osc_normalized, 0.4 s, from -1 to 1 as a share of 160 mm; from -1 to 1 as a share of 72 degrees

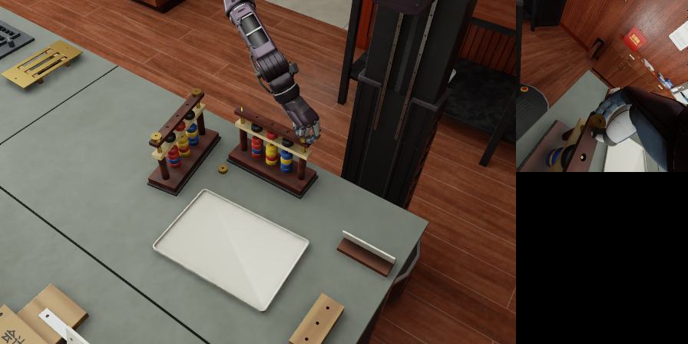R 325 -87 194, 0 -1 -100, 2 100 -1, 21, tips 11 24 104, 20 57 105, 5 58 105, -8 34 53, -18 33 47. Base. Camera 1102 362 1061, -52 -41 -75, -60 80 -1

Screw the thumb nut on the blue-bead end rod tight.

[-0.002, 0.013, 0.005, -0.001, -0.002, -0.583, 0.85, 0.005, 0.016, -0.001, -0.001, -0.015, -0.003, -0.005, -0.014, -0.002, 0.001, 0.000, -0.016, -0.002, -0.005, -0.006, 0.000, 0.000, 0.000]
